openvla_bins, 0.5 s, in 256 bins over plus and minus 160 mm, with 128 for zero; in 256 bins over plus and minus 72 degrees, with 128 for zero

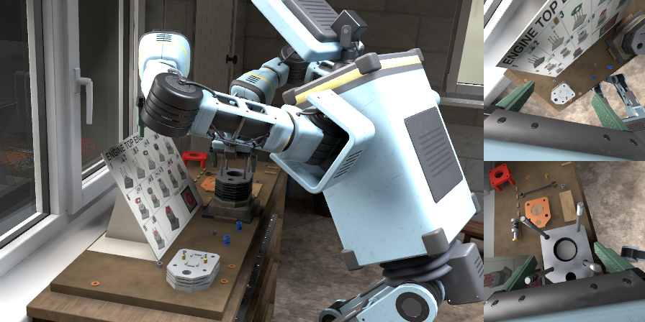R -23 13 1618, 4 65 76, 98 12 -15, 110. L -188 -75 1300, -6 95 29, 91 -6 40, 110. Base. Camera 665, 7 -95 -29

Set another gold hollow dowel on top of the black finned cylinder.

138 63 182 135 129 128 162 128 128 128 128 128 128 255 128 128 128
